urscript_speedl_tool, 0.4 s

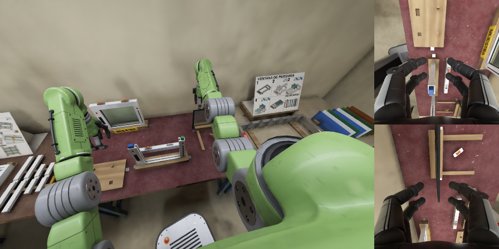R 87 548 660, 0 100 0, 19 0 -98, 49, tips 18 -33 147, 18 32 147, -18 33 146, -18 -33 147. L -407 508 338, 0 100 0, -18 0 98, 40, tips 18 28 147, 18 -28 146, -18 -29 146, -18 28 147. Base. Camera 797, 0 75 66, 100 0 0

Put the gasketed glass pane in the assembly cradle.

speedl(in_tool([0.156, 0.018, -0.009, 0.00, 0.00, 0.00]), a=5) # right
rq_move(155) # right
set_thumb([0.000, 0.000, 0.000]) # right
set_index([0.000, 0.000, 0.000]) # right
set_middle([0.000, 0.000, 0.000]) # right
set_ring([0.000, 0.000, 0.000]) # right
speedl(in_tool([-0.001, 0.000, 0.000, 0.00, 0.00, 0.00]), a=5) # left
rq_move(173) # left
set_thumb([0.000, 0.000, 0.000]) # left
set_index([0.000, 0.000, 0.000]) # left
set_middle([0.000, 0.000, 0.000]) # left
set_ring([0.000, 0.000, 0.000]) # left
set_base([0.000, 0.000, 0.000])
